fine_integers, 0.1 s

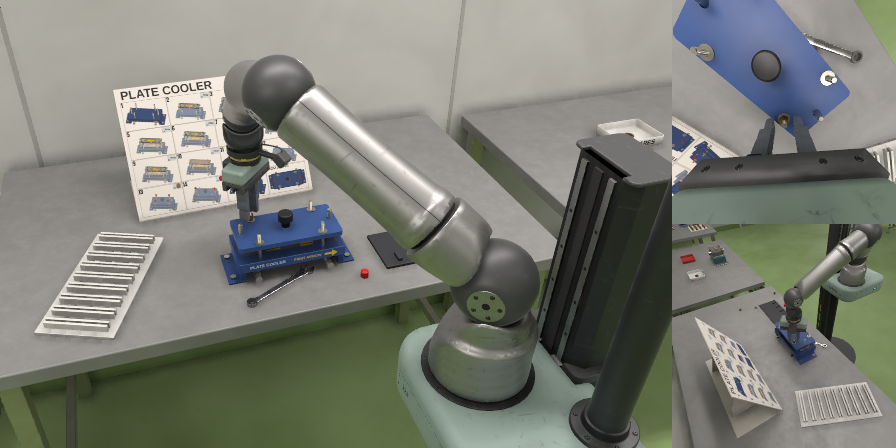R 263 -553 111, 0 0 -100, 66 75 0, 26. Camera 461 558 856, -27 -77 -57, -95 32 2
26261,-55271,11125,11068,29401,2,2645

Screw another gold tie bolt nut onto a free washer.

24066,-55255,13725,9251,30022,2,2645
